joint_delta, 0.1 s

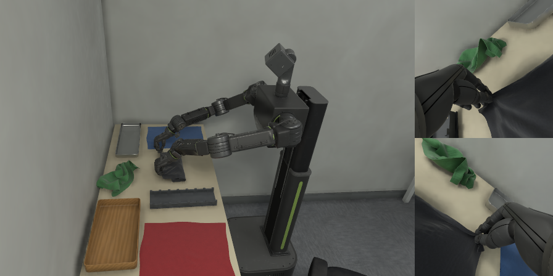R joints 41 39 -51 81 36 -48 40, 623 -226 34, 7 14 -99, 100 0 7, 0, tips 13 32 105, 19 43 106, 3 40 105, -11 39 102, -23 40 92. L joints 81 7 -117 69 42 -49 95, 621 -18 44, 7 -6 -100, -100 0 -7, 0, tips 13 -37 105, 18 -44 106, 3 -36 105, -11 -38 102, -23 -40 92. Torso joints 737. Base. Camera 636 1297 1069, -16 -84 -52, -99 14 7

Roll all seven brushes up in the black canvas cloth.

R512491497480511497487544t499469501i500531503m499535504r497539504l496537499 Lt503473488i499518492m502505497l500499500 B500500500
